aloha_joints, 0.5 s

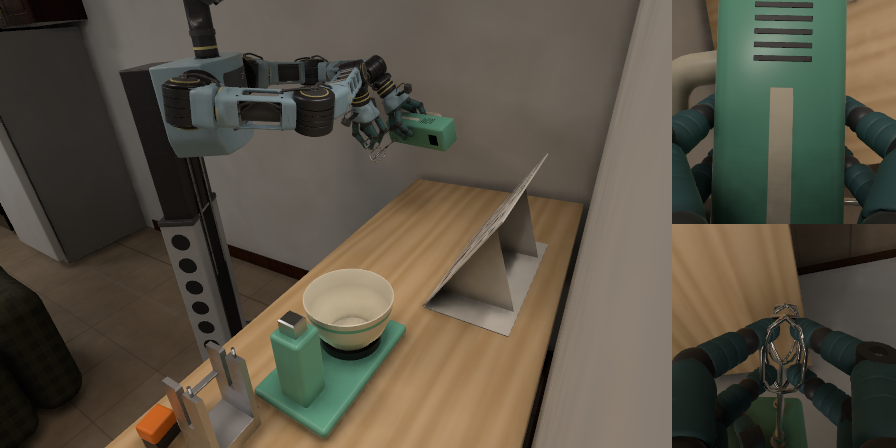R joints 81 1 -81 82 -110 84 121, 478 122 263, 21 19 -96, -74 67 -3, 6, tips 19 -10 129, 19 12 130, -19 9 130, -19 -13 129. L joints 79 48 -79 100 -120 66 -84, 614 173 286, 57 -14 -81, -65 -67 -34, 64, tips 18 38 130, 19 -42 131, -19 -43 131, -19 38 131. Torso joints 772. Base. Camera 459 -1097 625, -8 88 -47, 100 5 -8
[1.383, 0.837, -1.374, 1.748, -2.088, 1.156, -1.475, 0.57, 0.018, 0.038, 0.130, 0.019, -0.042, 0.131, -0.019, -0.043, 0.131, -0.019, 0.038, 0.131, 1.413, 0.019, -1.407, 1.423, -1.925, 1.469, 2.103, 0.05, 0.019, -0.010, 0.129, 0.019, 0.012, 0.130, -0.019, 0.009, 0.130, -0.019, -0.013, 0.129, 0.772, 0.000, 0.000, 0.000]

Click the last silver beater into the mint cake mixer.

[1.381, 0.831, -1.381, 1.785, -2.161, 1.182, -1.359, 0.44, 0.019, -0.005, 0.113, 0.021, 0.023, 0.095, -0.017, 0.023, 0.095, -0.017, -0.023, 0.096, 1.428, -0.029, -1.399, 1.339, -1.919, 1.461, 2.071, 0.00, 0.019, 0.025, 0.102, 0.019, -0.036, 0.081, -0.019, -0.036, 0.082, -0.019, 0.033, 0.084, 0.772, 0.000, 0.000, 0.000]
